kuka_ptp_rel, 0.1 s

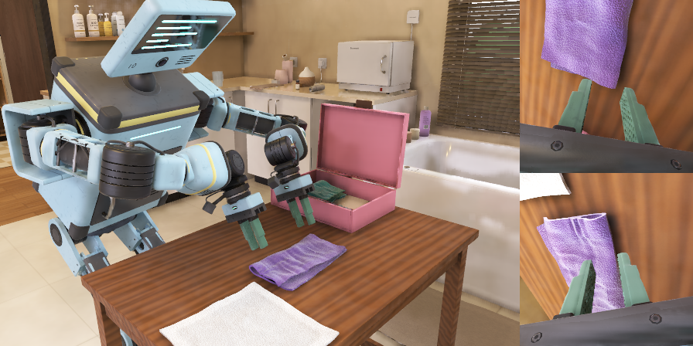R joints 122 8 -104 106 -121 82 22, 488 30 778, 45 0 -89, -88 14 -45, 26. L joints 94 53 -72 124 50 -81 -30, 512 215 777, 44 -7 -89, -88 14 -45, 33. Torso joints 316. Base. Camera 1095 -743 1287, -58 75 -31, 80 60 -3

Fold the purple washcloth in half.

R: PTP_REL {A1 0.27, A2 0.47, A3 1.23, A4 -1.33, A5 3.18, A6 0.14, A7 -2.37}
L: PTP_REL {A1 0.86, A2 -0.94, A3 1.04, A4 -1.05, A5 2.73, A6 -2.32, A7 2.05}
L: GRIP(37.3)
